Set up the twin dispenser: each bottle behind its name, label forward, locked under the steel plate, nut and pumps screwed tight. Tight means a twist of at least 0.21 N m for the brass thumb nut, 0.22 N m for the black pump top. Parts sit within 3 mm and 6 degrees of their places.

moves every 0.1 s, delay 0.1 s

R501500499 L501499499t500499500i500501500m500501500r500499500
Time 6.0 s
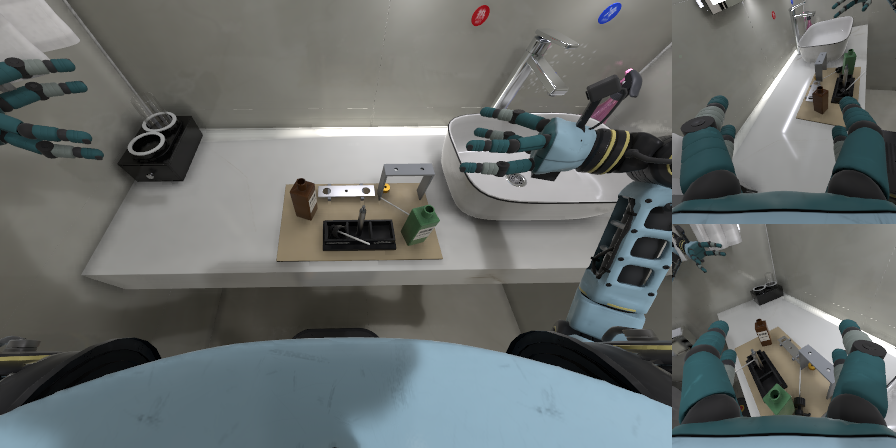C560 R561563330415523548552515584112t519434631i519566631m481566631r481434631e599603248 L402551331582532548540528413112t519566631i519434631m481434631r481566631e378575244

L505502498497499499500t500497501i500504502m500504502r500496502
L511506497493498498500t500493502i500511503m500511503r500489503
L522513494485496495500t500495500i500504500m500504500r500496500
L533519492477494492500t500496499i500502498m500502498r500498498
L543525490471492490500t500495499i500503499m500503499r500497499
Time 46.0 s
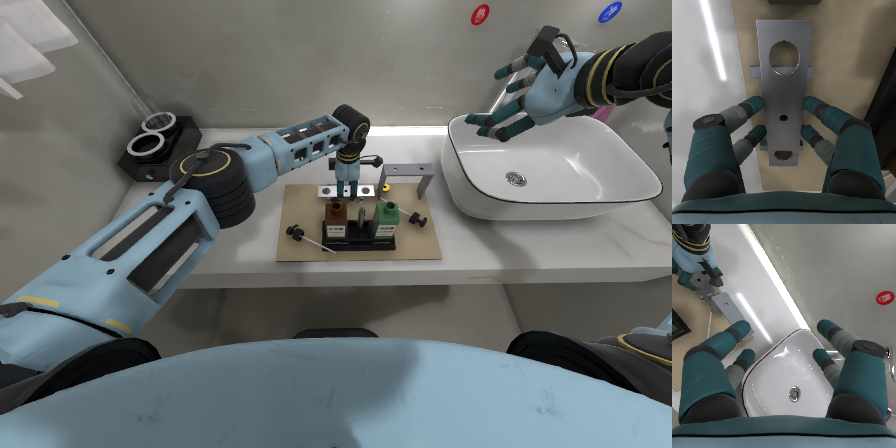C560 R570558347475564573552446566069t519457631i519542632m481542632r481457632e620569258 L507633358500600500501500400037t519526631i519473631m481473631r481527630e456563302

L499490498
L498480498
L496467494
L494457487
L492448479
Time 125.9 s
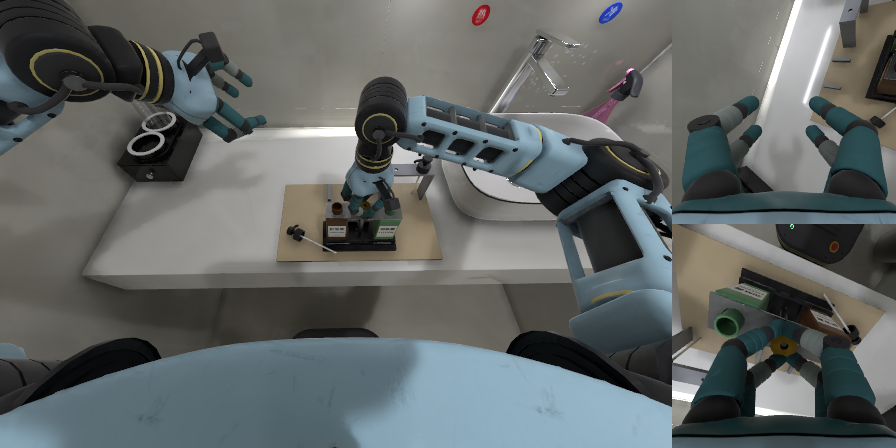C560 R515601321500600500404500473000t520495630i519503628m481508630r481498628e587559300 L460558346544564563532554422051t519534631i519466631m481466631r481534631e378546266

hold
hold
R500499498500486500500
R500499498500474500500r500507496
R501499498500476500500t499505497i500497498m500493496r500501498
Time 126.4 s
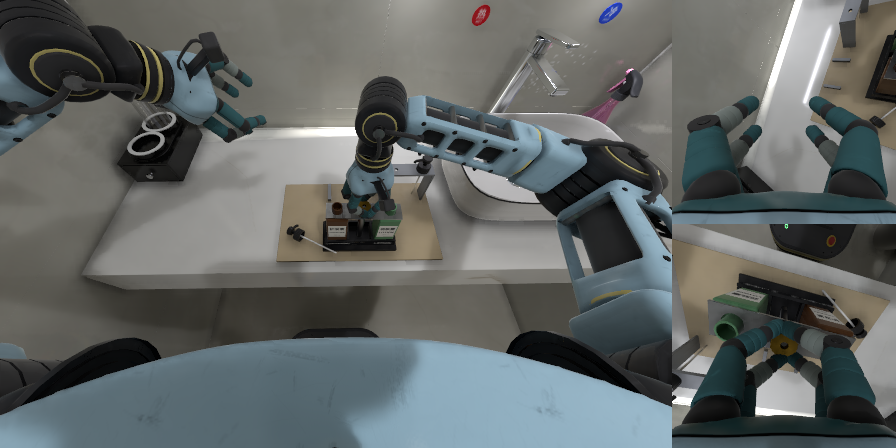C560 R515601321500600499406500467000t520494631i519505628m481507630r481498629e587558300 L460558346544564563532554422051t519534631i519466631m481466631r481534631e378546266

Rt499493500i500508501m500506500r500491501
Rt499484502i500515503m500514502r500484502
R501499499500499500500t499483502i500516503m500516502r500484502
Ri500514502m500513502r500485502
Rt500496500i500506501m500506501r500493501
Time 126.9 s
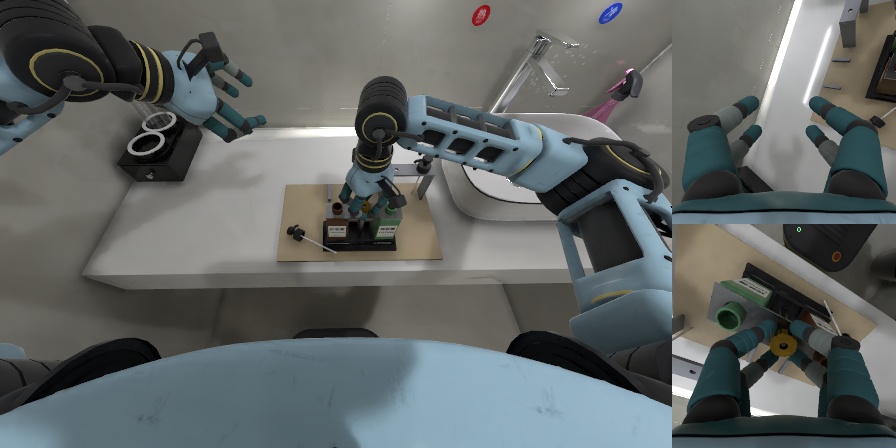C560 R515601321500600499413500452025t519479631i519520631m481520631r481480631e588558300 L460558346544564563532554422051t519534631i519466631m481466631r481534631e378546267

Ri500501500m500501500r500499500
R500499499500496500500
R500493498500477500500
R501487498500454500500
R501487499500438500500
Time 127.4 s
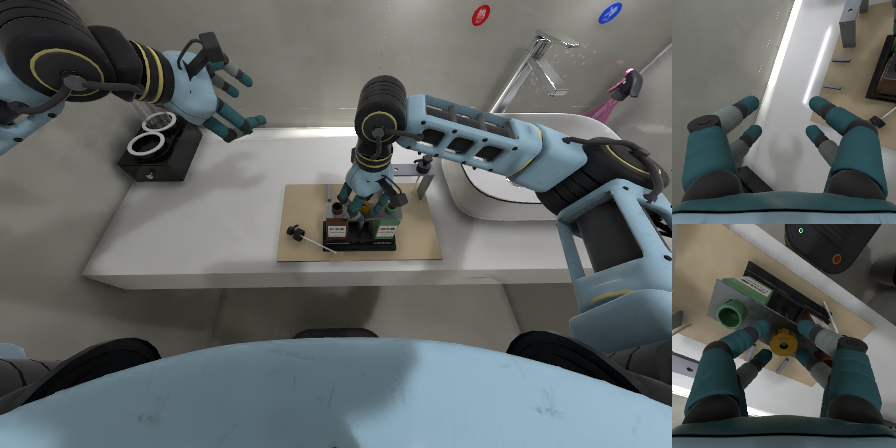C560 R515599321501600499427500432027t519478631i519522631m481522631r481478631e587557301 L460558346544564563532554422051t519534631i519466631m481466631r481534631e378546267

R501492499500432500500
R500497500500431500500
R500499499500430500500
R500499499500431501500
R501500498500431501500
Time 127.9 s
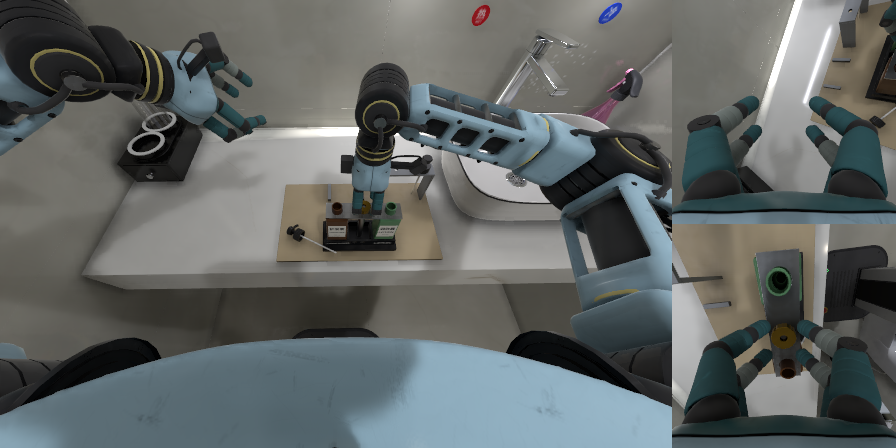C560 R515597321501600500513500401027t519478631i519522631m481521631r481478631e587555301 L460558346544564563532554422051t519534631i519466631m481466631r481534631e378546267

R501503499500431500500
R501506499501434500500
R501508499500454500500
R501508499500477500500t500505500i500494500m500495500r500505500
R501506499
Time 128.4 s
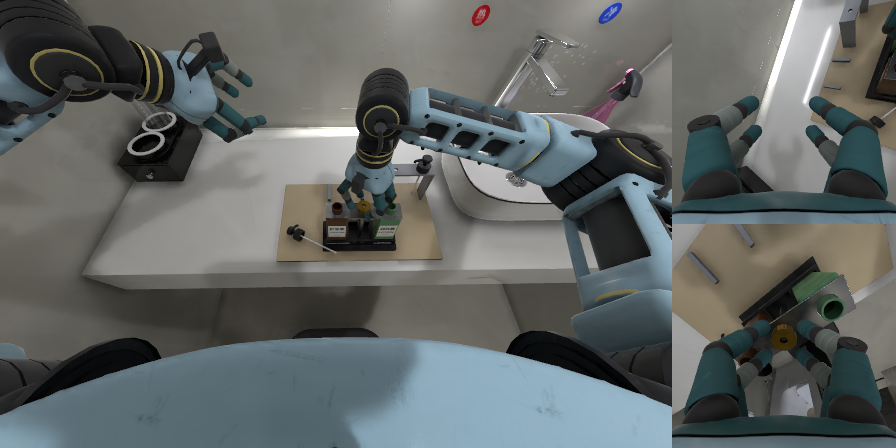C560 R515600321500600500587500451025t519480631i519520631m481520631r481479631e588556300 L460558346544564563532554422051t519534631i519466631m481466631r481534631e378546267

Rt500505500i500494500m500495500r500505500
Rt500505500i500494500m500495500r500505500
Rt500505500i500494500m500495500r500505500
Rt500505500i500494500m500495500r500505500
Rt500506500i500494500m500495500r500505500
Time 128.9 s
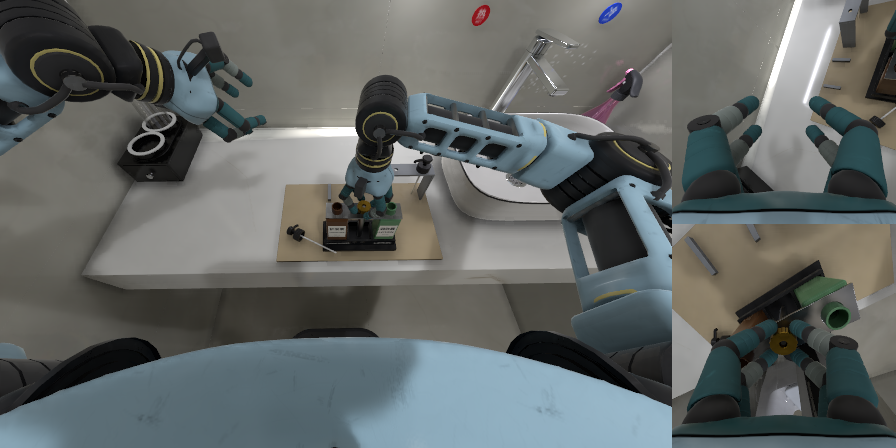C560 R515601321500600500588500452009t519487631i519512631m481513631r481486631e588556300 L460558346544564563532554422051t519534631i519466631m481466631r481534631e378546267

Rt500506500i500499500m500495500r500505500
R500500499500503500500t499500500i500500499m500495500r500500499
R500500499500521500500m500497500r500500499
R501501499500541500500t500506497i500490496m500494497r500507497
R501501499501555500500t500511495i500485494m500489494r500513495
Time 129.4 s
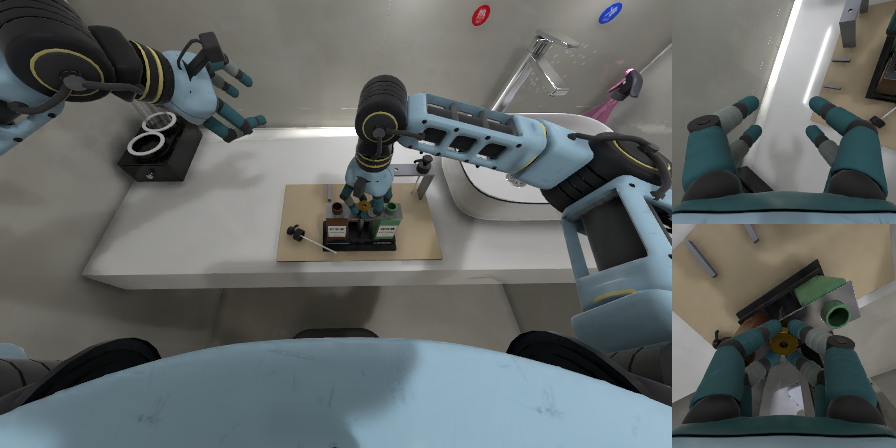C560 R515601321500600500575500434005t519489632i519510631m481509632r481489631e588557300 L460558346544564563532554422051t519534631i519466631m481466631r481534631e378546267

R501501499501560500500t500515494i500483493m500484492r500516494
R500500499500561500500t500510496i500485493m500486493r500514494e501499500
R500499499500558500500
R501499499500541500500t499508496i500491495m500488494r500507496
Rt499510495i500490494m500486493r500506496
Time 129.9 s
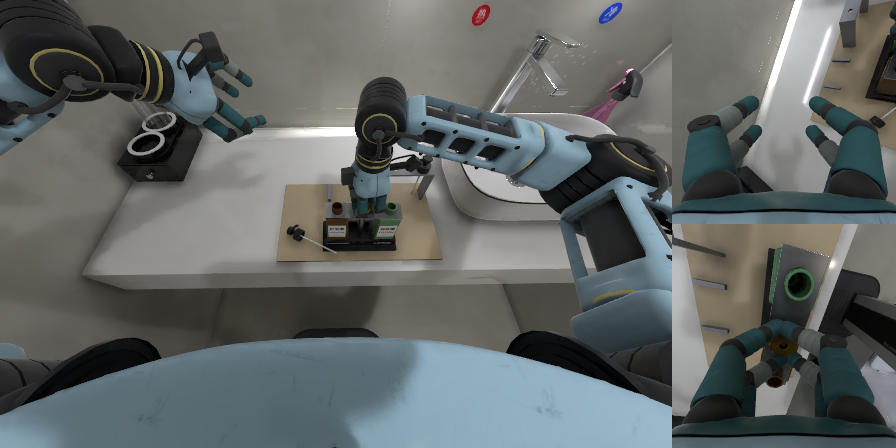C560 R515601321501600500505500400000t520493631i519501628m481508630r481501627e588557300 L460558346544564563532554422051t519534631i519466631m481466631r481534631e378546267

R501499499500507500500i500491495r500504498
hold
hold
R501499499500484500500
R501499499500469500500t499512495
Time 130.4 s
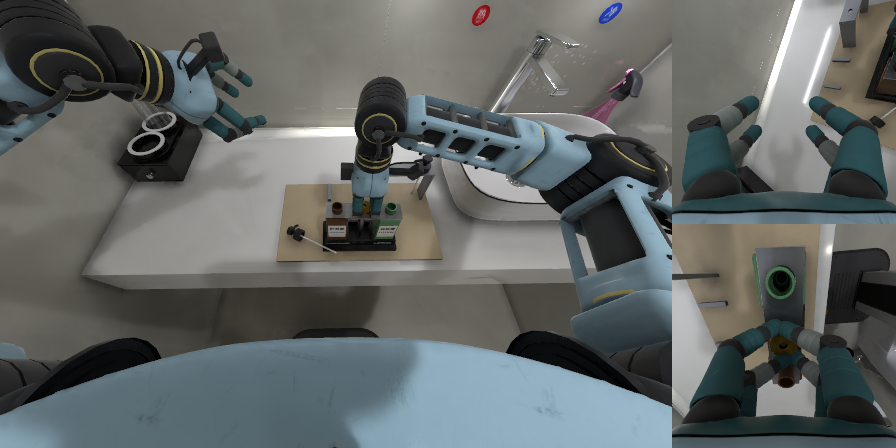C560 R515601321501600500499500400000t520491631i519502629m481511632r481502626e588557300 L460558346544564563532554422051t519534631i519466631m481466631r481534631e378546267

R501499499500471500500t499506497i500497498m500488494r500497501
R501500499500484500500t499493500i500509501m500501498r500487504
R501500499t499485501i500517502m500510500r500480505
Rt499485501i500518502m500511500r500479505
Ri500516502r500481503
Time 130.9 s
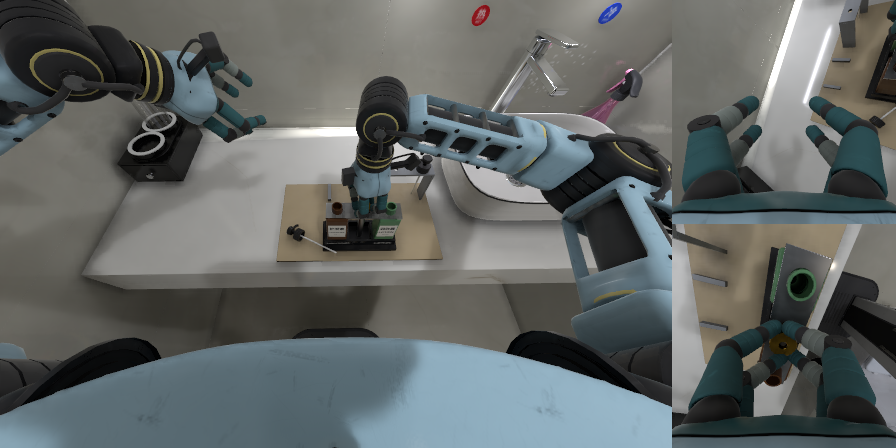C560 R515601321500600500525500403013t519484631i519513630m481515631r481488630e588557300 L460558346544564563532554422051t519534631i519466631m481466631r481534631e378546267

Rt500497500i500507500r500490501
Ri500501500r500498500
R501498498r500502500
R501491499
R502483501t500498500i500501500m500502500r500499500
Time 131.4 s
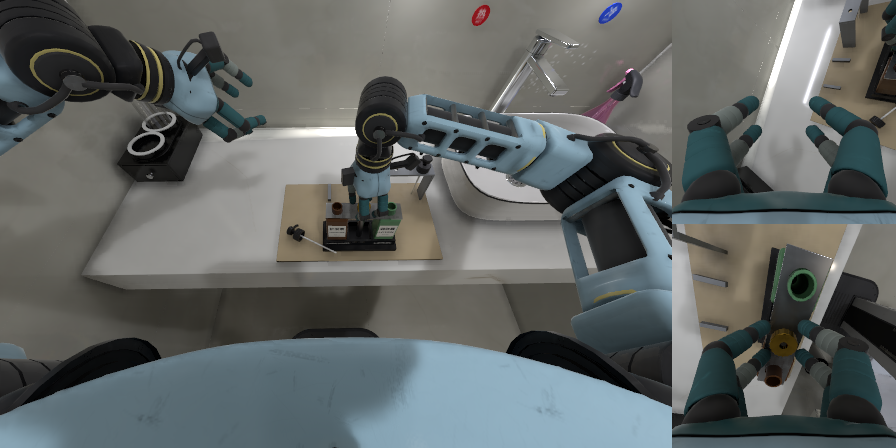C560 R515600321500600500525500403027t519479631i519522631m481521631r481478631e588556300 L460558346544564563532554422051t519534631i519466631m481466631r481534631e378546267

R511477508500496500500r500499500
R522476517500492500500t500496500i500504500m500504500r500497500
R535481527500489500500i500503500
R543487535500489500500t500497500i500504500m500504500r500496500
R548492538500490500500
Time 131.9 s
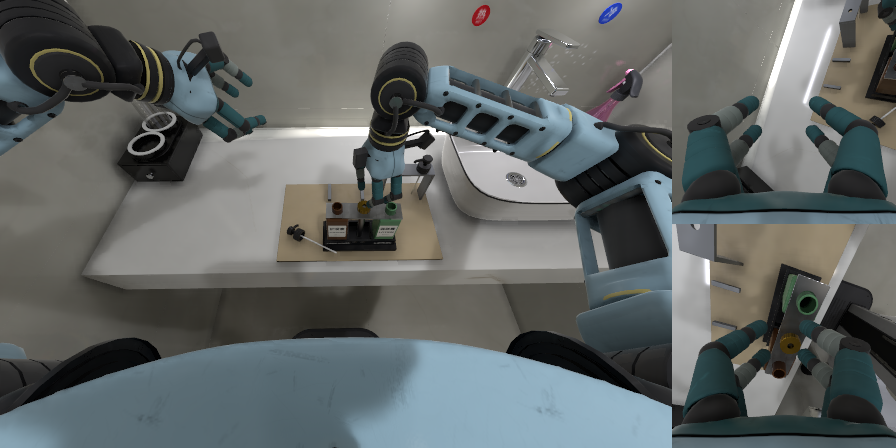C560 R524592328500600500534500406035t519475631i519525631m481525631r481475631e594552298 L460558346544564563532554422051t519534631i519466631m481466631r481534631e378546267

R550494540500490500500t500497500i500503500m500503500r500497500
R550496540501491500500
R549498539501491500500
R547499537501490499500
R544499534501490499500
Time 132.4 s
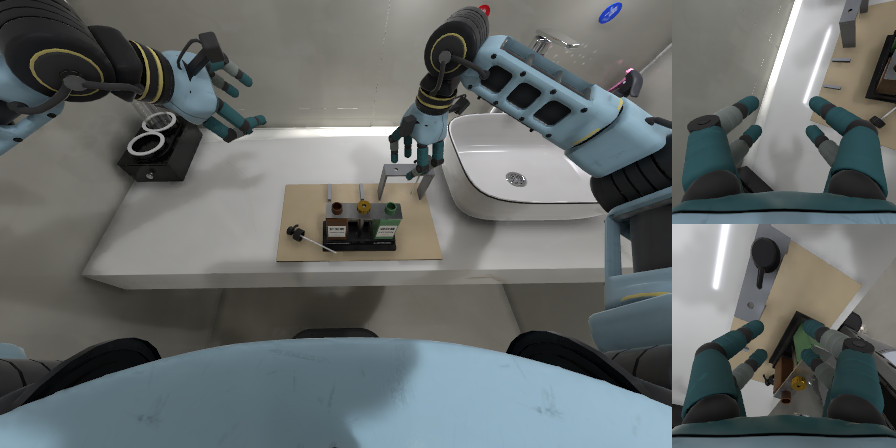C560 R545590346499600499547500412041t519471631i519528631m481528631r481472631e600551294 L460558346544564563532554422051t519534631i519466631m481466631r481534631e378546267

R535499528501490499500
R525499520501492499500
R514500511501494499500
hold
hold
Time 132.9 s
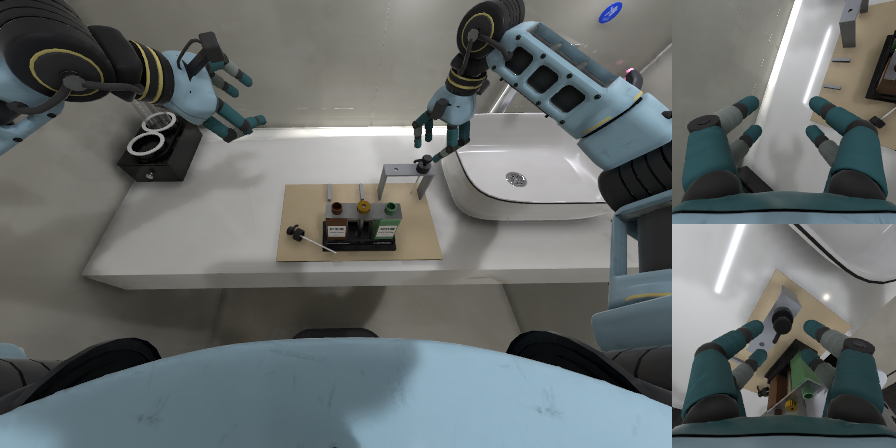C560 R557590356500600499558500419041t519471631i519528631m481528631r481472631e600550294 L460558346544564563532554422051t519534631i519466631m481466631r481534631e378546266

R500499499
hold
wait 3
R499500499
hold
hold
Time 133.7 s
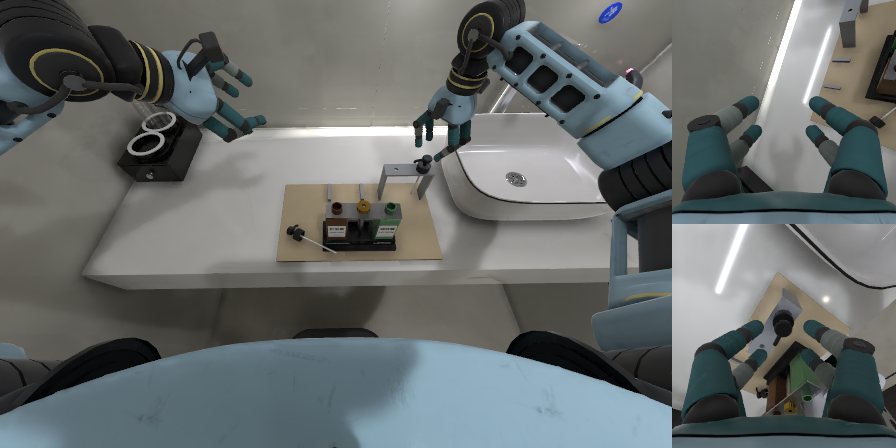C560 R557590356500600500559500419041t519471631i519528631m481528631r481472631e599550294 L460558346544564563532554422051t519534631i519466631m481466631r481534631e378546267

hold
R500506499500502501500
R500514499500504501500
R500522499499506501500
R500526500499507501500
R500525500
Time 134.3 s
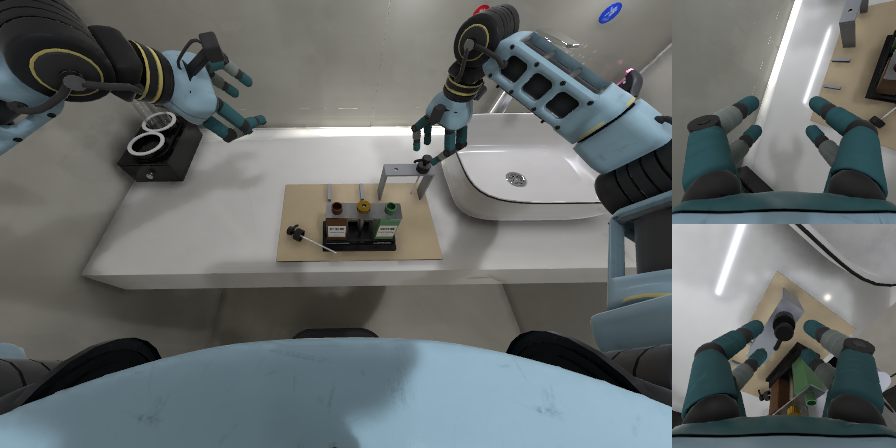C560 R557595356499600499554500416041t519471631i519528631m481528631r481472631e600553294 L460558346544564563532554422051t519534631i519466631m481466631r481534631e378546267

R500522499500503500500
R500518498
R500515498501501500500t500505500i500495500m500495500r500506500
R500510499
R500504499t500505500i500495500m500495500r500506500
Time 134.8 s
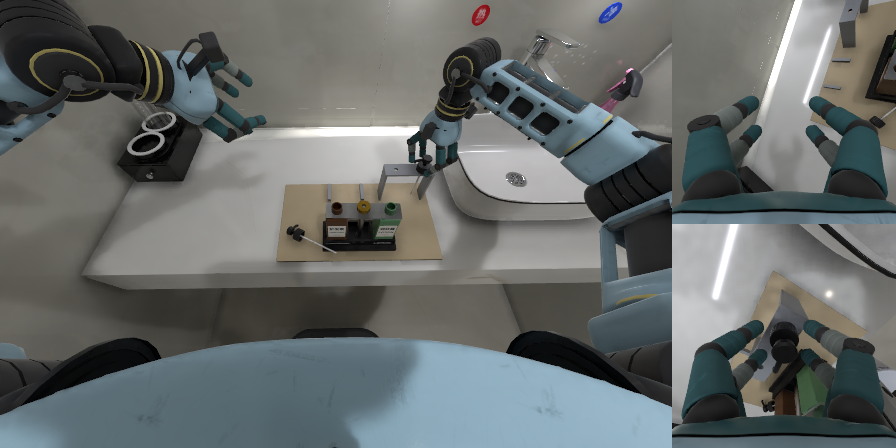C560 R557605356499600499551500414034t519475631i519525631m481525631r481476631e600556293 L460558346544564563532554422051t519534631i519466631m481466631r481534631e378546267

Rt500505500i500495500m500495500r500506500
Rt500505500i500495500m500495500r500506500
Rt500505500i500495500m500495500r500506500
Rt500505500i500495500m500495500r500506500
Rt500504500i500495500m500495500r500506500
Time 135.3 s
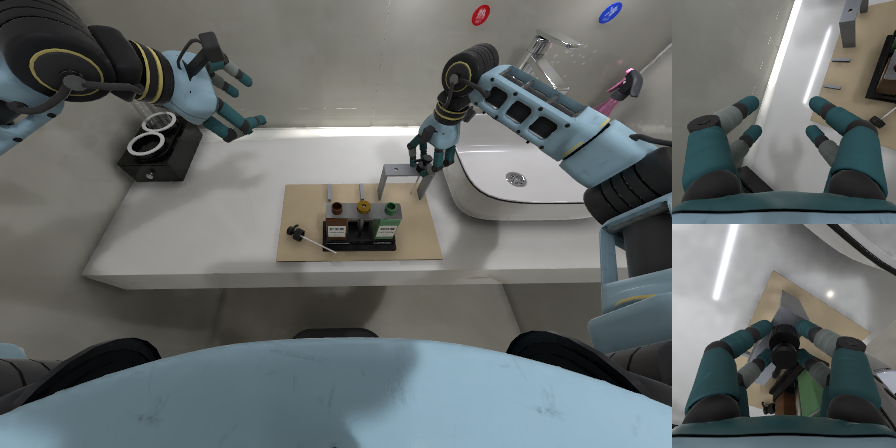C560 R557605356499600499551500414021t519482631i519519631m481519631r481483631e600556293 L460558346544564563532554422051t519534631i519466631m481466631r481534631e378546267

Rt500505500i500495500m500495500r500506500
Rt500505500i500495500m500495500r500506500
Rt500505500i500500499m500495500r500500499
Rt500502499i500494498m500495498r500506498
R500498499t500505497i500487495m500490495r500512494
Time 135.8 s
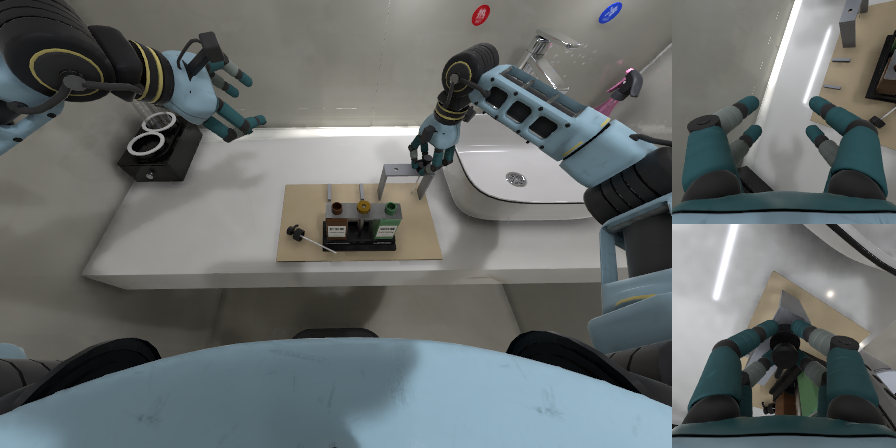C560 R557605356499600499551500414013t519487631i519516631m481514632r481488631e600556293 L460558346544564563532554422051t519534631i519466631m481466631r481534631e378546267

R500491499t500509495i500482492m500484492r500518491
R500481499r500517492
R500470499m500487494
R500461499t499507497r500515493
R500457499i500485494
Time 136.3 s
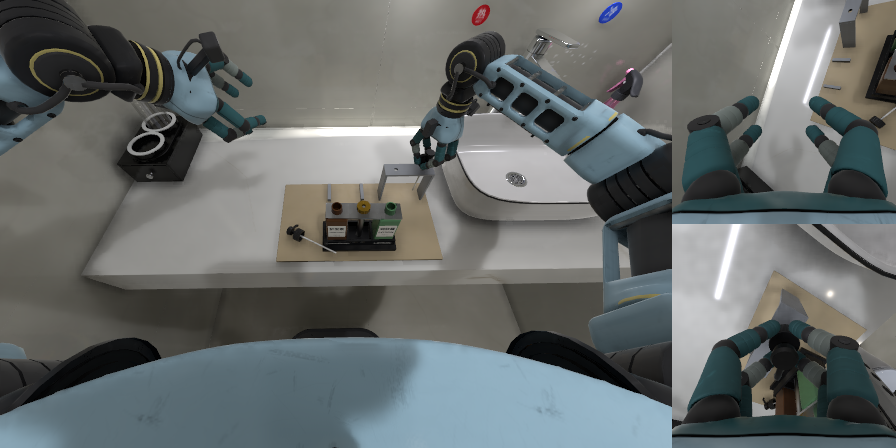C560 R557598356499600500551500414008t519489630i519513630m481511630r481490630e600553293 L460558346544564563532554422051t519534631i519466631m481466631r481534631e378546266

R500455499
R500456499e493479505
R500457498500498500500e494474504
R496463494500487500500e497472500
R492471488500473500500e499476498
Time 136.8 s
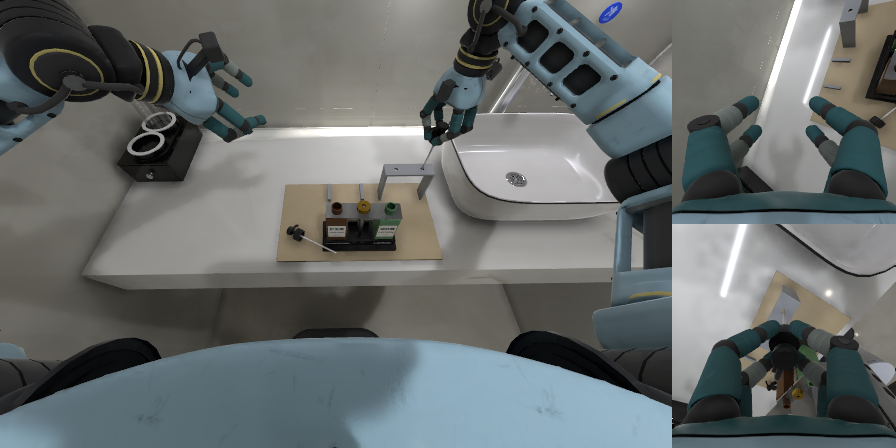C560 R557577356498600500555501416008t519489630i519513630m481511630r481490630e598543294 L460558346544564563532554422051t519534631i519466631m481466631r481534631e378546266

R487481481500457499500e500483498
R483488476500446499500e502488497
R481492473500440500500e503490496
R481493472499438500500
R481493472499437500500e502493497
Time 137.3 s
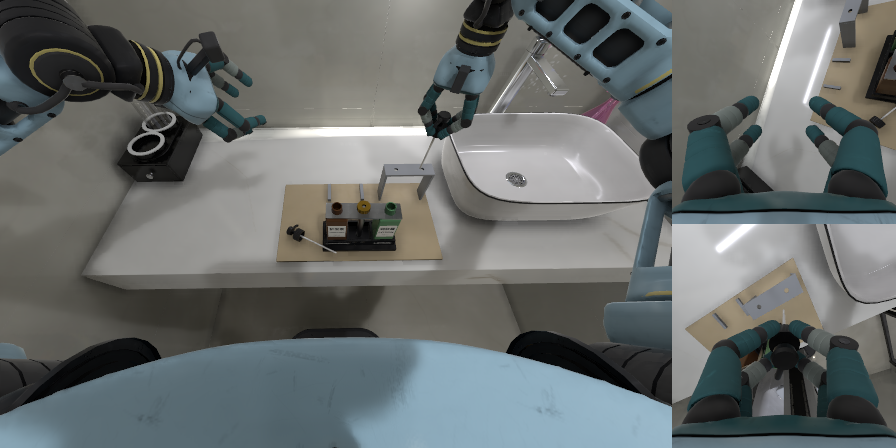C560 R550571348500600500596500471008t519489630i519513630m481511630r481490630e600537292 L460558346544564563532554422051t519534631i519466631m481466631r481534631e378546267

R481493473500437500500e501493498
R480493473500437501500e501494498
R480494473499437501500e499497500
R480493472499436501500e498491499
R480493473499436500500e498491499
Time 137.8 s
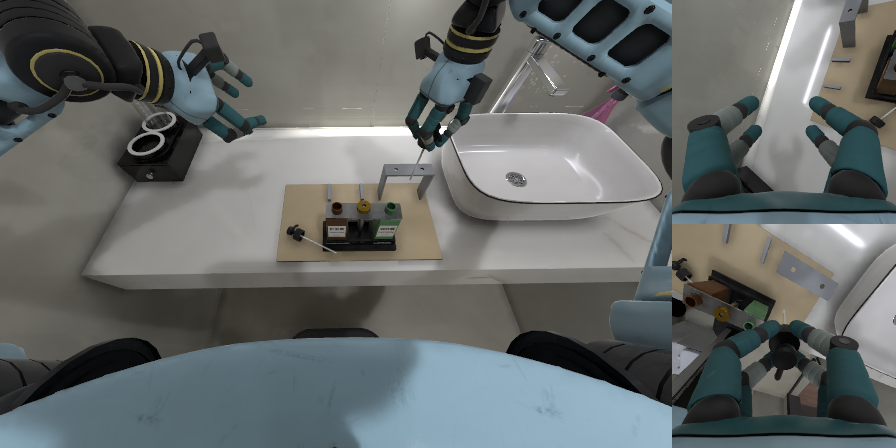C560 R541568336501600500578500562008t519489630i519513630m481511630r481490630e600534292 L460558346544564563532554422051t519534631i519466631m481466631r481534631e378546267

R481493473500437501500
R481493473499438501500
R481494474499440501500e495494502
R483495476499445500500e495491501
R487501482500459500500
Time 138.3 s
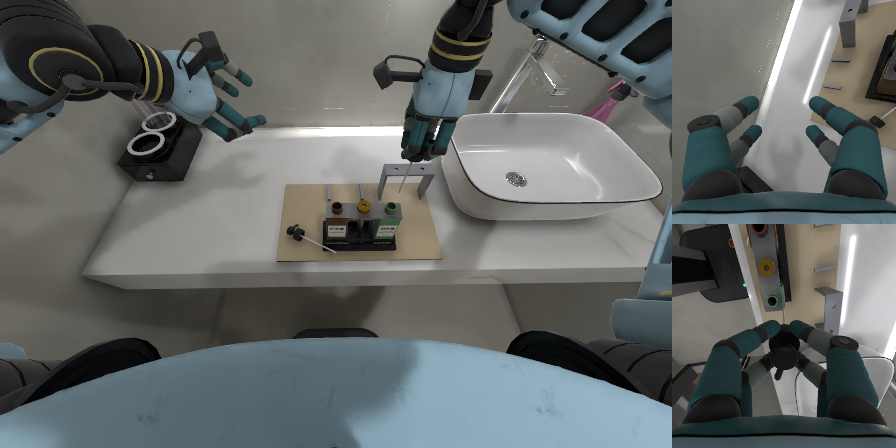C560 R533565325500600500494500600008t519489630i519513630m481511630r481490630e599530292 L460558346544564563532554422051t519534631i519466631m481466631r481534631e378546267

R493507488500475501500
R497508494499489501500
hold
hold
hold
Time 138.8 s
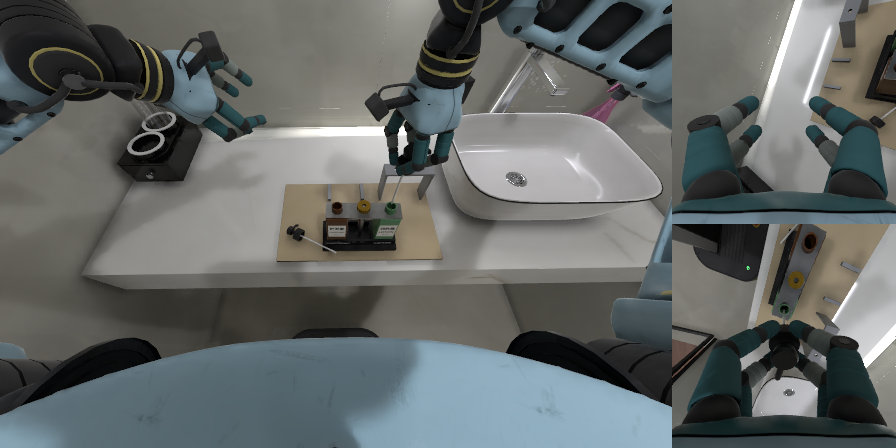C560 R530567321500600499464500593008t519489630i519513630m481511630r481490630e598531292 L460558346544564563532554422051t519534631i519466631m481466631r481534631e378546267

R501502500500500501500
R503505501500500502500
R503511501
R502517500500500502500
R501526499500500501500
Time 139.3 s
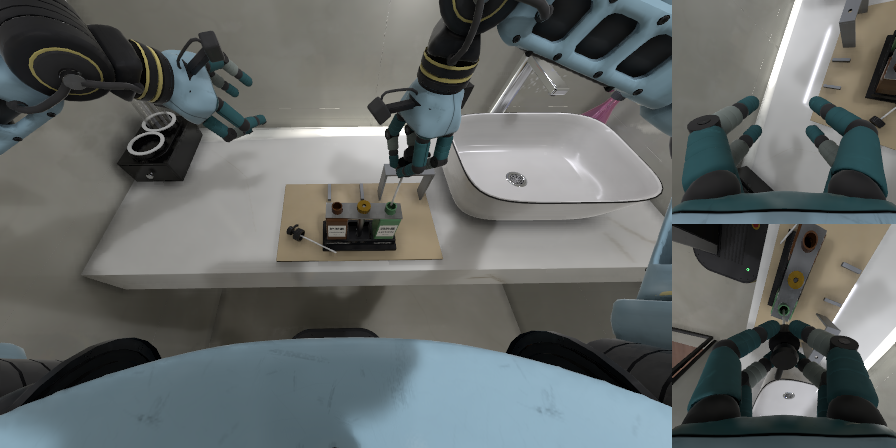C560 R531571321498600499464500593008t519489630i519513630m481511630r481490630e600533292 L460558346544564563532554422051t519534631i519466631m481466631r481534631e378546267

R501534499
R501539498
R500541498
R500538498
R500533499i501484493m501488495e502511500
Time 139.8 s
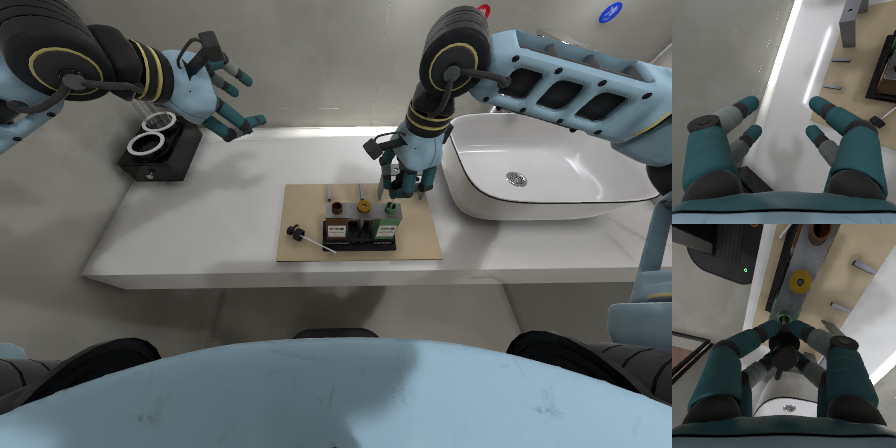C560 R531589321498600499465500594008t519489630i519513630m481511630r481490630e602540292 L460558346544564563532554422051t519534631i519466631m481466631r481534631e378546267

R501526499e501508500
R501520499e501507500
R501512499e500503500
Re500502500
R500501499
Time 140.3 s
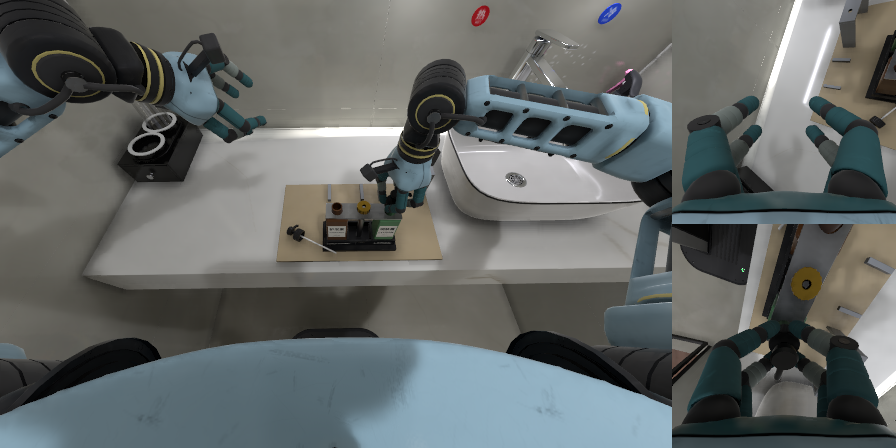C560 R531596321497600499465500594008t519489630i519513630m481511630r481490630e602543291 L460558346544564563532554422051t519534631i519466631m481466631r481534631e378546267

hold
hold
R500502499500500498500
R500505498500500497500
R499508498
R499509499501500498500
